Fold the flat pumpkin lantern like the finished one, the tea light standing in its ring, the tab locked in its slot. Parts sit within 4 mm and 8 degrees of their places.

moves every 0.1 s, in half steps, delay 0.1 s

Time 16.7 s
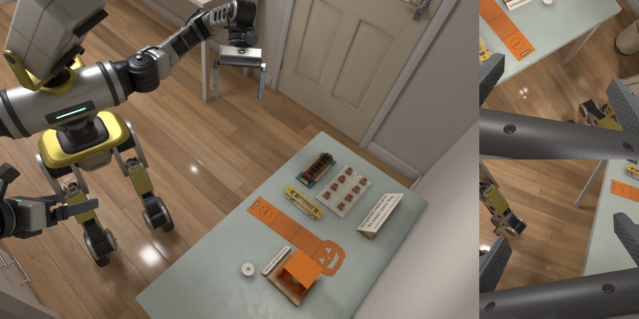C554 R423659333547564561588462472110e339666304 L510651411500572431400497497110e482653500

hold
R500504500 L500504500
R500516500e500516500 L500516500e500516500
R500532500e500532500 L500532500e500534500
R500544500e500544500 L500544500e498542501
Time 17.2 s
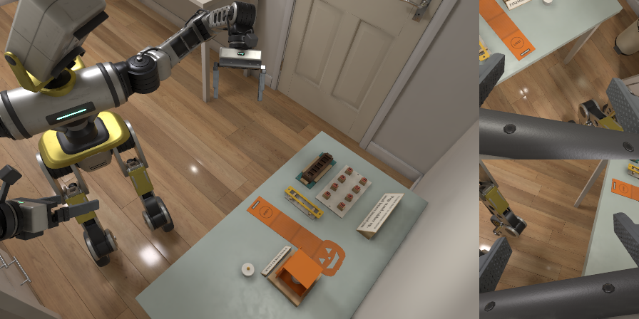C554 R423662333547564561588462472110e339668304 L510654411500572431400497497110e481654501

R500552500e498548501 L500552500e495544503
R500548500e498544501 L500548500e497542502
R500540500e498538501 L500540500e498538501
R500530500e500532500 L500530500e500532500
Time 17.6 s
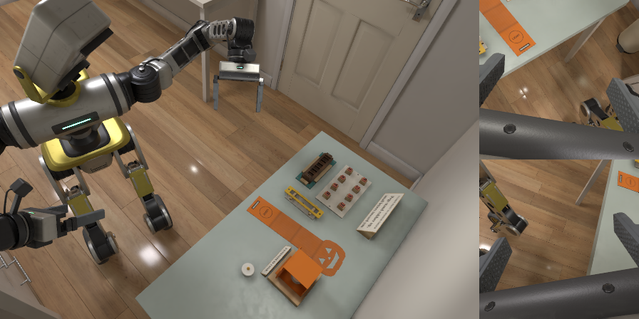C554 R424673333547564561588462472110e339678304 L510664411500572431400497497110e481663501

R500530500e502532499 L500530500e502532499
R500536500e500536500 L500536500e502538499
R500536500e500536500 L500536500e500536500
R500534500e500534500 L500534500e500534500
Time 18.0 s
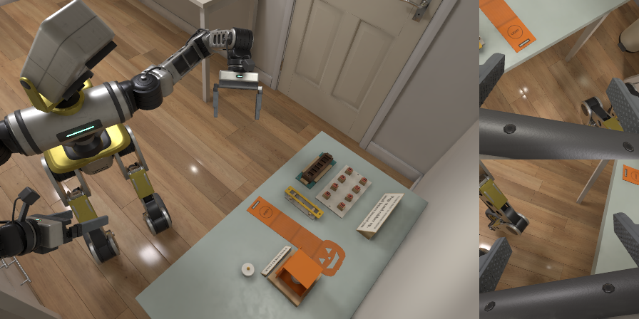C554 R423680333547564561588462472110e338685304 L510672411500572431400497497110e481671501

R500528500e502532499 L500528500e503534498
R500514500e503520498 L500514500e508526494
hold
R500500500
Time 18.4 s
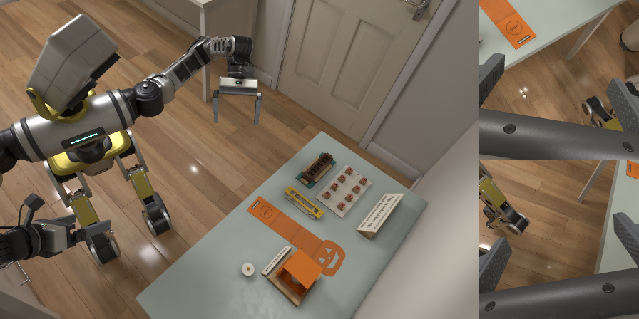C554 R423685333547564561588462472110e339692304 L510676411500572431400497497110e482678500

hold
hold
hold
B500500505
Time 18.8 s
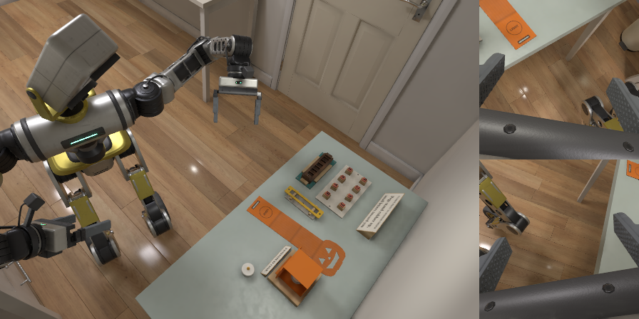C554 R424685333547564561588462472110e339692304 L510676411500572431400497497110e482678500

B500500515
B500500527
R501500502 L501500502 B500500539
B500500550
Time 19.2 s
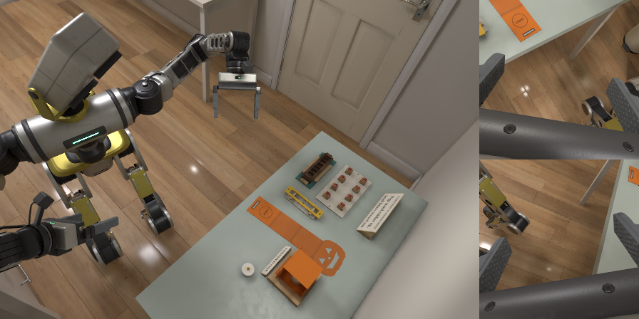C554 R428685335544564564589462477110e344692302 L510677418504572431400497491110e478678504

B500500559
L499502503 B500500566
B500500572
R501500502 B500500575
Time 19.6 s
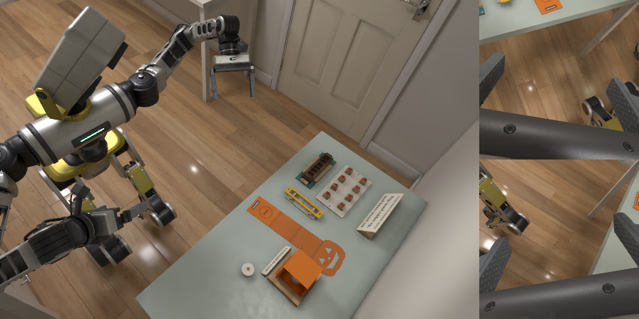C554 R444685344531564571592462494110e365692297 L508677442516572433404497473110e461678519

B500500575
B500500574
B500500572
B500500566
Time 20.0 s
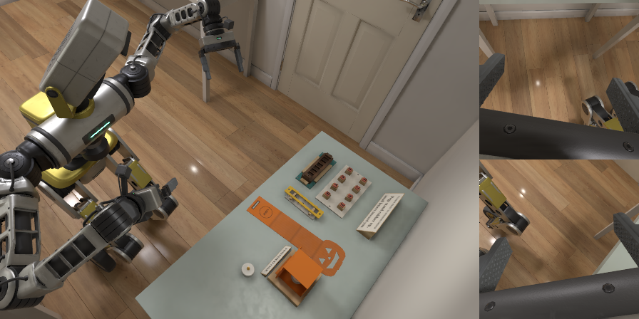C554 R459685360514564576591462516110e394692295 L500677469531572439413497452110e436678534

B500500559
B500500550
B500500540
R501500497 L502500499 B500500528
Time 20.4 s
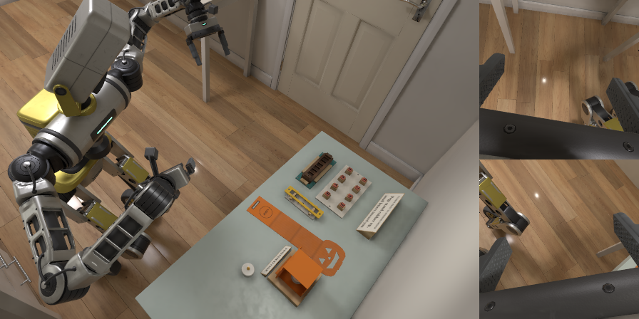C554 R468685373500564577587462531110e417692299 L489677488542572445422497437110e414678541

B500500516
L502500496 B502500503
R499500498 B510500488
B523499472
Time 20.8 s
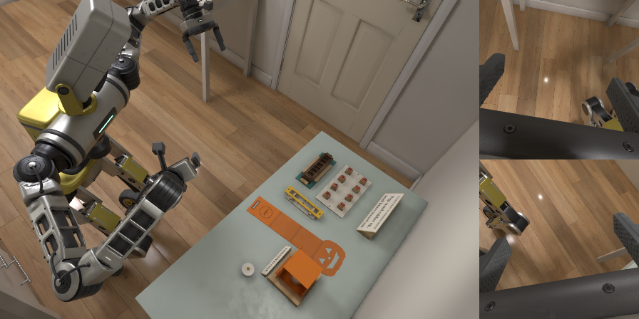C554 R470685376498564577586461534110e423692300 L487677491544572446425497434110e408678542

B536499457
R502502496 B546498445
L503500498 B553497437
B556496433
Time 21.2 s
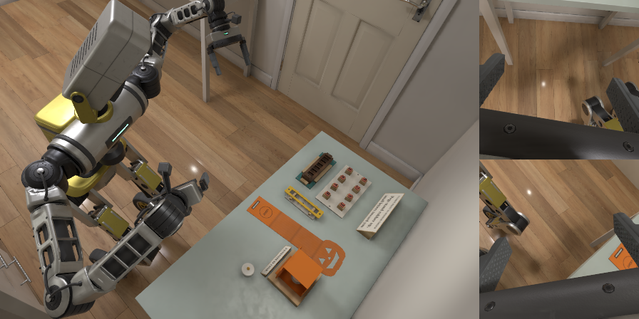C554 R479685358509564576590461522110e422692292 L512677470535572441416497446110e436678534

L501500497 B556497433
B552497437
B545497445
B535498457
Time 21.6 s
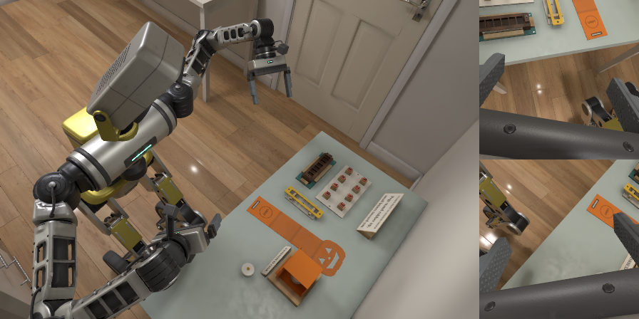C554 R488685328525564573592462502110e417692275 L545677430521573435406497465110e489678506

B523499472
L499500506 B509500488
R501500504
L496498505
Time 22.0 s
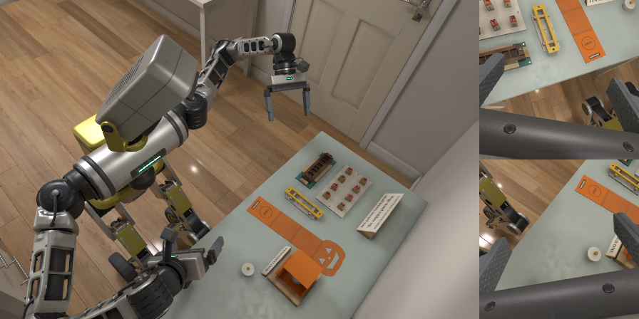C554 R489685321529564572592462497110e415692271 L551677420518573434405497470110e500678499

R500500500
hold
hold
hold
R504504499501504502460 L502502499500500500480
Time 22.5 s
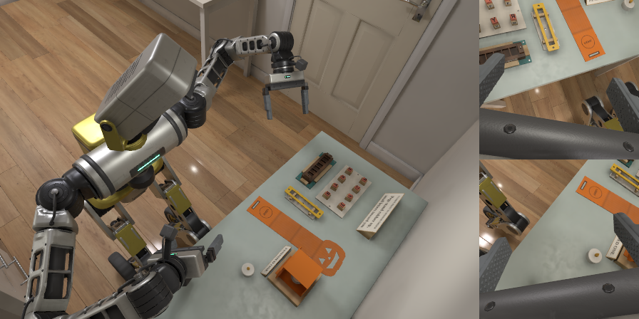C554 R488685322529564572592462497110e415692272 L550677421518572434405497470110e499678499

R507510500501510504460 L502502496
R514518500502518506460 L504506492503498501500
R519522499501526509487 L508510487
R526528499502532511500 L511516481504498502500
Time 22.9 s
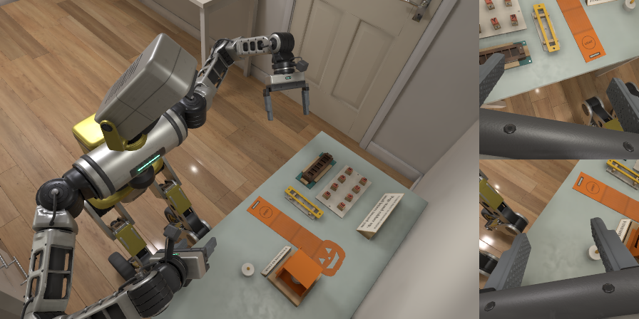C554 R490687322532564570593464490066e414692272 L551677420519573434405497469110e500678499

R529532500502536511500 L515520476507496503500
R529536500502536513500 L519524468507496503500
R528536498502538513500 L525530462508496502500
R528534498502538513500 L530536458509494503500
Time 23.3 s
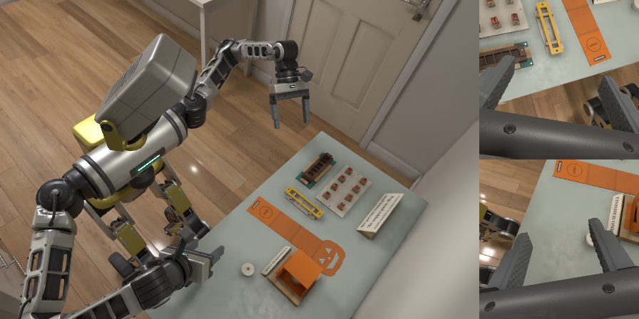C554 R496694322543567561590473465062e412693271 L554681415519576438406497467090e505677497

R528534498502538513500 L532538452509492503500
R528534498503538512500 L535542448511492502500
R528536498503538512500 L537544444512492504500
R527536497502538513500 L537546441513492505500
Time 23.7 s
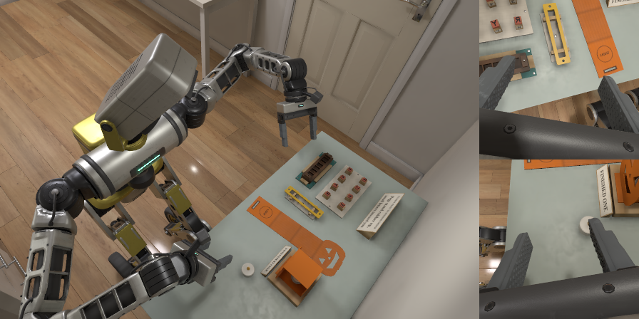C554 R502702321553570548578482440062e412693272 L561690404520581445407497462090e517677490

R527534497502538513500 L537546441514492503500
R527534497502538513500 L535542445511492502500
R525536498502538513500 L531538450511492502500
R525536498502536513500 L527536455511492502500
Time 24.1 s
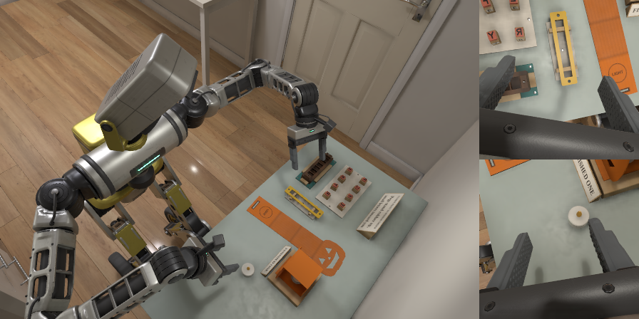C554 R509711321557576531556491418062e418693272 L570701390520587455410498456090e535684473

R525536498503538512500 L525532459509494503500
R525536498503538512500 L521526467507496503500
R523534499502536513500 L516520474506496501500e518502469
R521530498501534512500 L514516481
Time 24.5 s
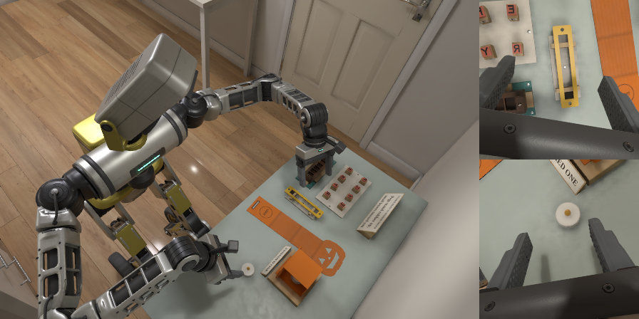C554 R514718320557580518535497406062e424693274 L575707382520590462412499452090e541687465

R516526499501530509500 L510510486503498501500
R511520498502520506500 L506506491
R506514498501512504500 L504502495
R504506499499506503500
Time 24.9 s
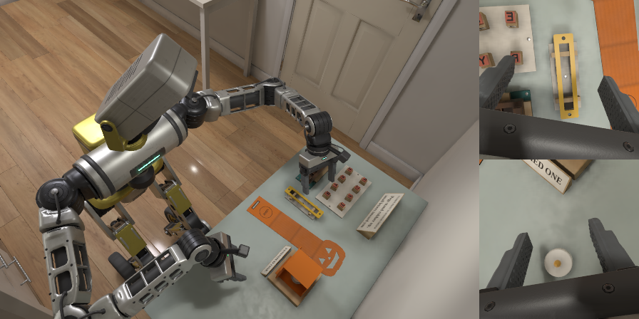C554 R518723320554584507514500401062e430694276 L577710379520591464413500451090e543688460

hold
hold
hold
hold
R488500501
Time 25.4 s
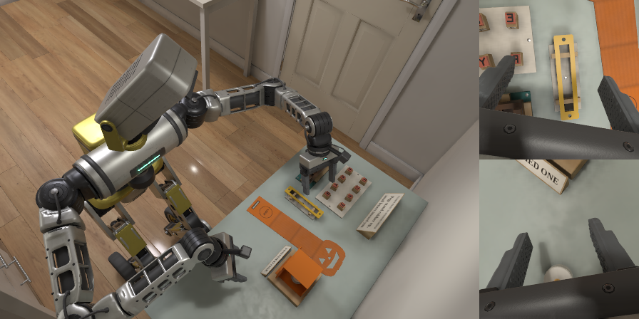C554 R518724320553585506511500401062e431694277 L578710379520591464413500451090e543688460

R475498502
R459498504 L499500498
R447500507
R440500507
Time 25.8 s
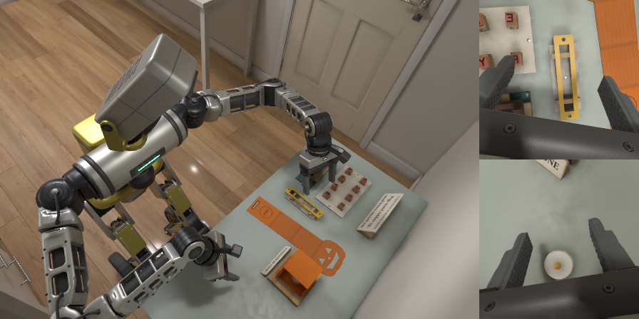C554 R512724320553585506511500401062e428694275 L578710379520591464413500451090e543688460

R441500506
R455508504e466498492
R473516503e478502496
R498526504e496510501
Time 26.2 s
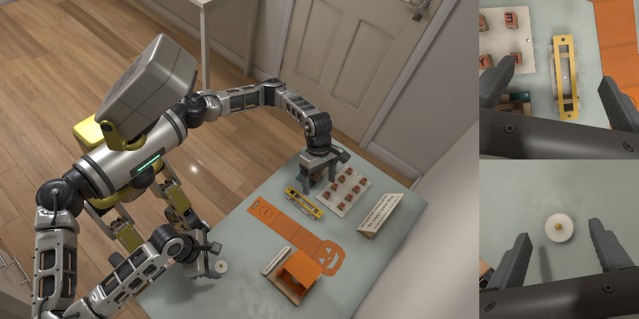C554 R500725322553585506511500401062e419694273 L577710378520591464413500451090e543688460

R514534503
R521536503
R519532504
R513520501
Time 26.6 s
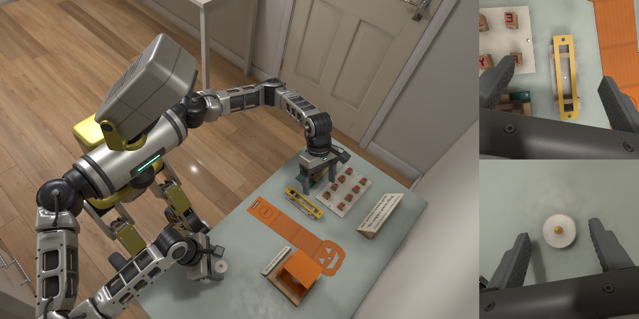C554 R503732322553585506511500401062e419697274 L577710378520591464413500451090e543688460

R507512500
hold
hold
R500498500500500500472
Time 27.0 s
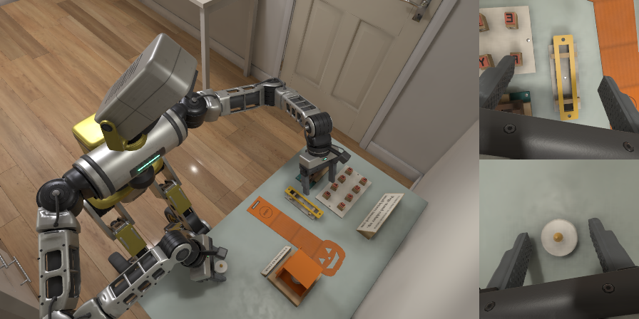C554 R505734322553585506511500401062e420699274 L577710379520591464413500451090e543688460

hold
hold
hold
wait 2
R504492507
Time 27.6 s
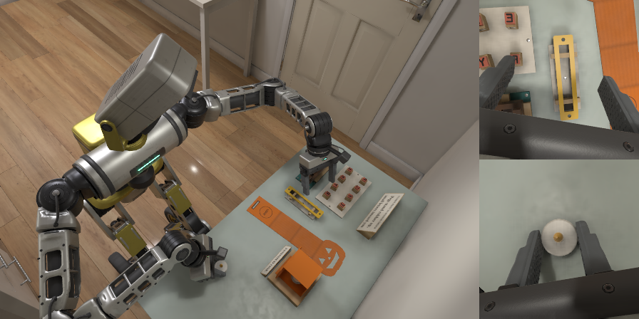C554 R505734322553585506512500401036e420699274 L578710379520591464413500451090e543688460

R510484515500498500500
R522472529500494500500
R532464541500490500500
R542460556500488500500
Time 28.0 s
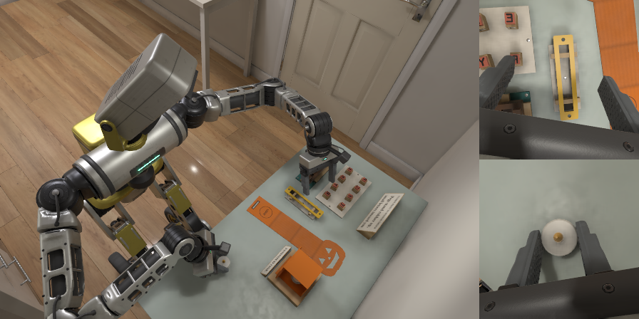C554 R507731326553585507514500401036e425698275 L577710378520591464413500451090e543688460

R549462566502486499500
R554468572502484499500
R556474573500484500500
R558484575500484500500
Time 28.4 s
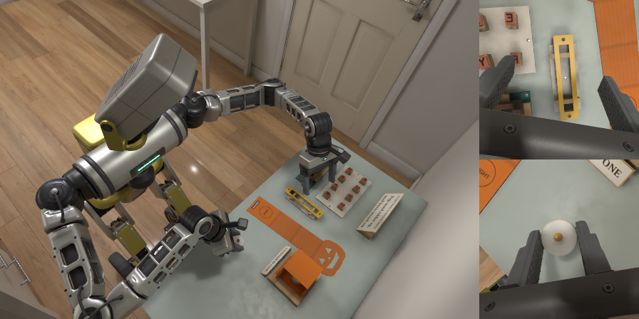C554 R518723340552585513524500403036e441694282 L577710378520591464413500451090e543688460

R557492577500484500500
R557502577502484499500
R555510574501484497500
R548520564499486498500
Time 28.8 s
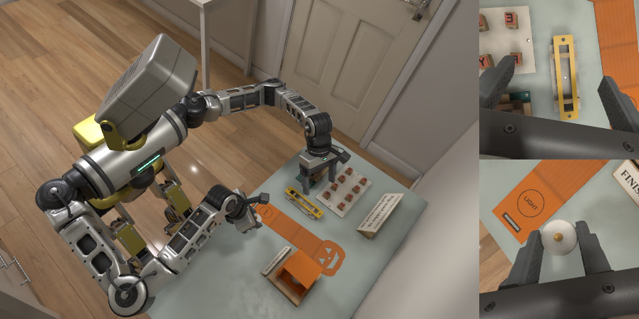C554 R531721357549585519536501407036e456692294 L577710379520591464413500451090e543688460

R539524554500488500500
R526522535502492499500
R516516520502496499500
R508508509
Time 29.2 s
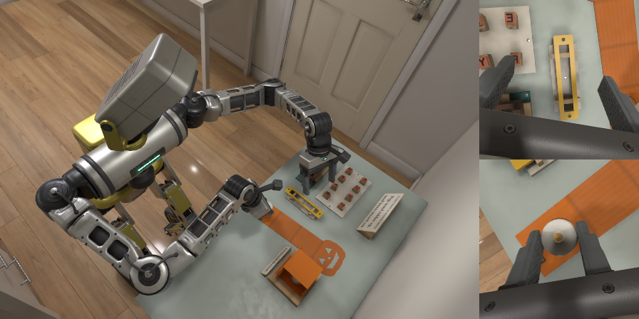C554 R540726369547585524544501410036e465693305 L578710379520591464413500451090e543688460

hold
hold
R497508499
R497516499499498498500
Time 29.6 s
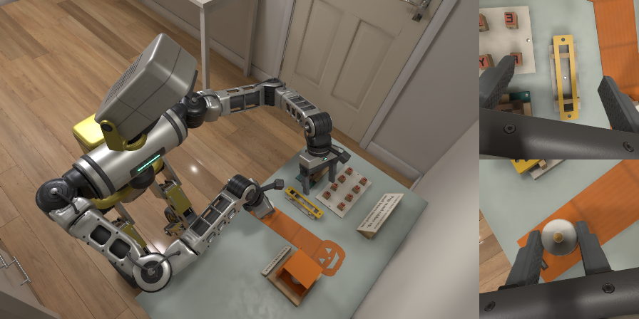C554 R540726369547585524545501410036e465694305 L577710378520591464413500451090e543688460

R497522499
R497526499498500501500
R500526500
R500520500
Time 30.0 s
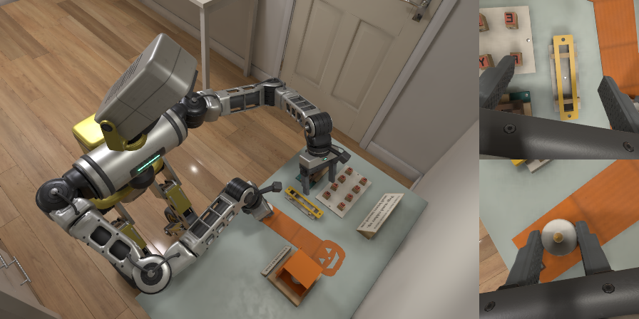C554 R540731369547585524545500411036e464696305 L577710378520591464413500451090e543688460

R500512500
R500506500
hold
R498502501500500500520
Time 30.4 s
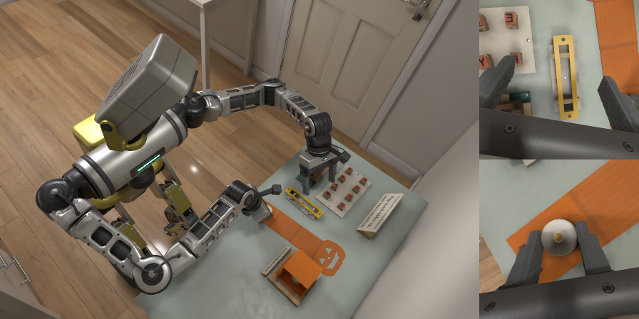C554 R540734369547585524545500411036e464697305 L577710379520591464413500451090e543688460

hold
hold
hold
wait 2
R496492498
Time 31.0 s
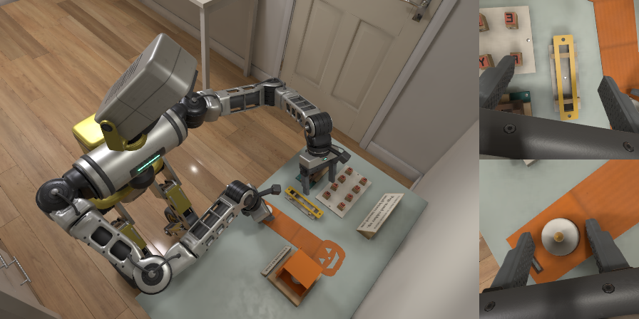C554 R540734370547585524545500411056e464697305 L577710379520591464413500451090e543688460

R491482494 L500502500
R483470490 L495506496503498501500
R478460488502500499460 L489510488505494504500
R480462485504496495460 L482518476507488507500
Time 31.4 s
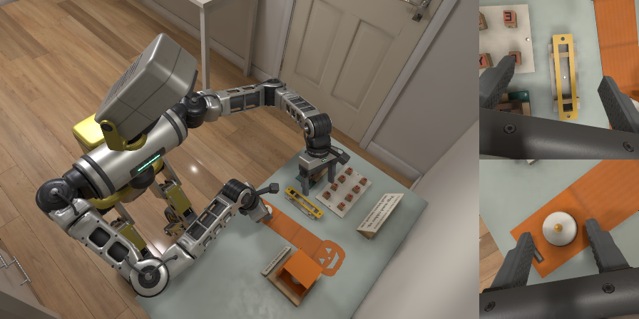C554 R537729368548585524545500411052e463696303 L577711378520592466414500450090e543688460

R486474483506492491464 L475528466510484508500
R494490480510486486500 L471532461511484509500
R500502478515482483500 L469534461511482509500
R504508481517480479500 L468534459512482511500
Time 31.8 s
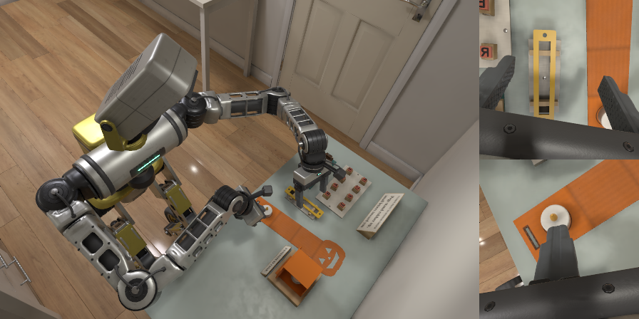C554 R534725364552579533552501415000e458696297 L571717371517595475420498440090e546690451

R504508481517480479500 L468534459512482511500
R503508479517480479500 L469534461511482509500
R504508478517480479500 L467534462513482508500
R504508478517482479500 L469532461512484511500
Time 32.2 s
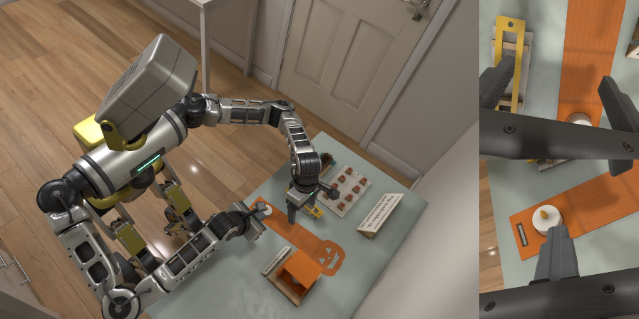C554 R535726359557564550565502424000e448705290 L564724362512598486429499429090e549692439

R504508481515484480500 L473528463511484509500
R502506484512486485500 L478522474509488506500
R500502490508492490500 L485514486505492504500
R501500494503496493500 L493506493
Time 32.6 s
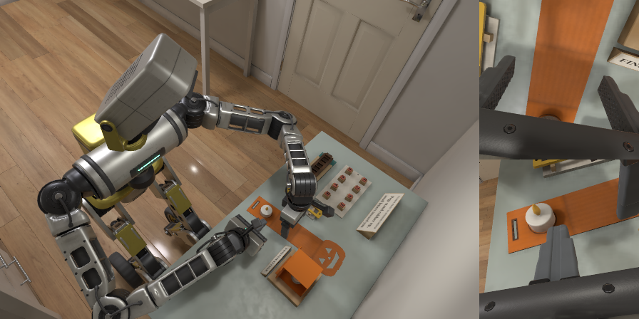C554 R536728355558551563573501432000e441713288 L558730355508600495437501422090e549695428

hold
hold
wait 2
R499500503
R498500504
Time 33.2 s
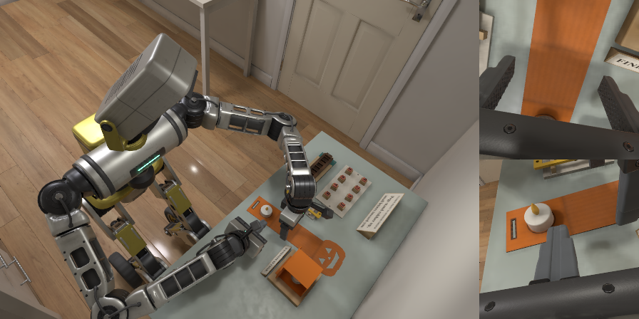C554 R536728355559549564574500432000e440714288 L558730354507600495438500422090e549695426

hold
hold
hold
R502504503 L500508500502500503496
R507510507 L502516499504500507500
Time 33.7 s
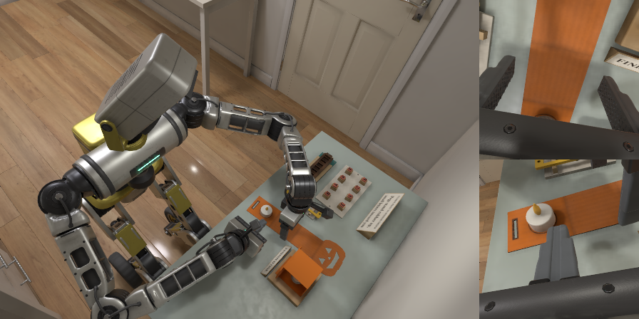C554 R535728356559549564574500433000e440714288 L558730354507600495438500422090e549695426

R512518514499500503500 L502524499506500508500
R514522517 L500526500506500508500
R514522517 L500524500504500507500
R511520512 L500518500
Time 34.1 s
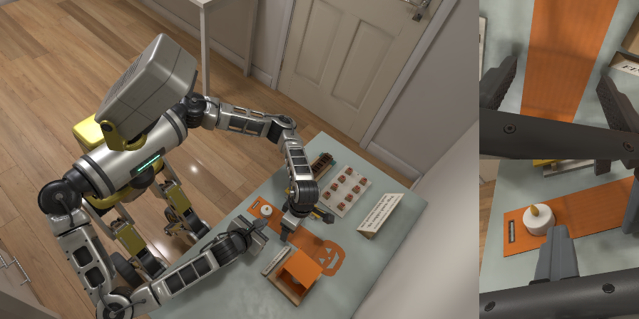C554 R538731358558550564574500433000e442715291 L558735354501600499438500422086e549697425

R506518508 L500512500
R503516505 L500508500500500500496
R501512502
R500512500 L500506500501500502496
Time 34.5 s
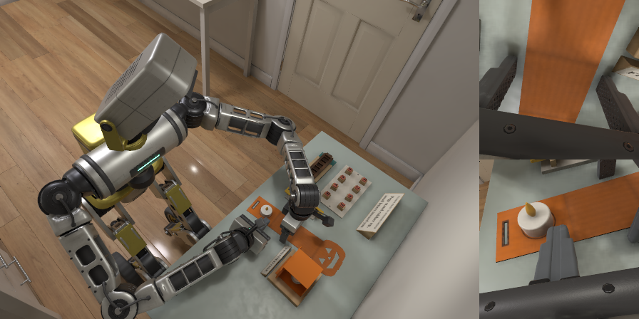C554 R539735360558550564574500433000e443717293 L558737354500600500438500421084e548697424

L500504500500500500496
L500502500500500500496
L500498500498500497500
L500496500493500493496
